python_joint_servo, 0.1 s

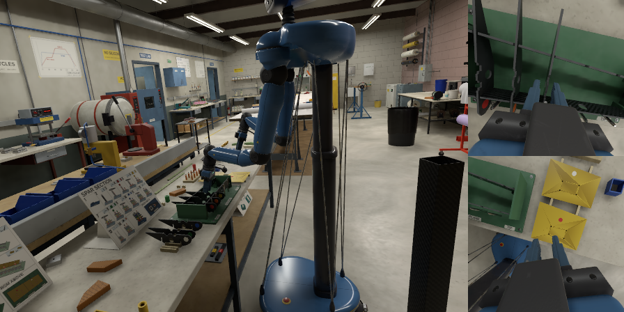R joints 31 -2 120 17 -106 -50, 423 -350 1002, 31 15 -94, 43 -90 0, 26. L joints -22 9 85 -5 -84 23, 507 58 876, 21 0 -98, 0 -100 0, 26. Torso joints 796. Base. Camera -81 1411 1434, 28 -93 -25, -96 -27 -9
right.servo_j([0.547, -0.036, 2.097, 0.301, -1.854, -0.876])
right.gripper.move(0.026)
left.servo_j([-0.392, 0.157, 1.491, -0.080, -1.458, 0.394])
left.gripper.move(0.026)
torso.move(0.796)
base.move(0.000, 0.000, 0.000)

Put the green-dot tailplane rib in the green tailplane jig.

right.servo_j([0.545, -0.037, 2.098, 0.300, -1.854, -0.875])
left.servo_j([-0.326, 0.134, 1.583, -0.067, -1.523, 0.324])
